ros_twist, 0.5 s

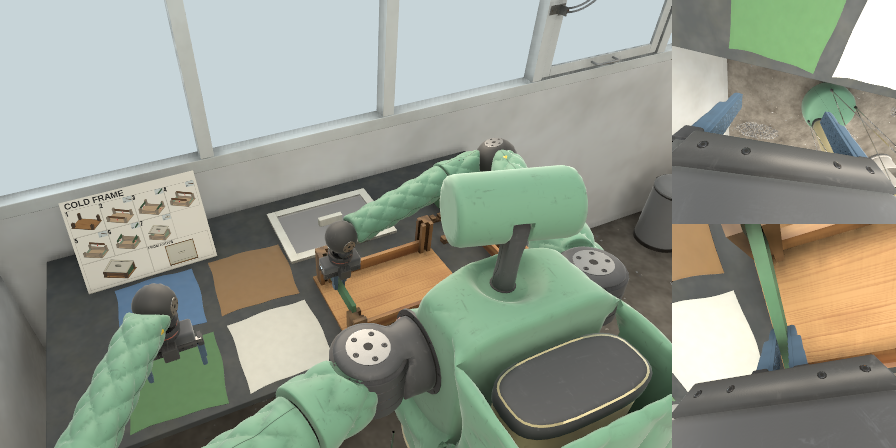R 600 88 104, 13 0 -99, 0 -100 0, 11. L 395 570 233, 0 0 -100, 0 -100 0, 110. Base. Camera -419 497 1235, 72 -29 -63, -39 -92 -3

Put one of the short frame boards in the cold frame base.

right_twist: {linear: {x: 0.000, y: -0.001, z: -0.072}, angular: {x: 0.00, y: 0.00, z: 0.00}}
right_gripper: {position: 0.000}
left_twist: {linear: {x: 0.000, y: 0.000, z: 0.000}, angular: {x: 0.00, y: 0.00, z: 0.00}}
left_gripper: {position: 0.110}
cmd_vel: {linear: {x: 0.000, y: 0.000}, angular: {z: 0.000}}
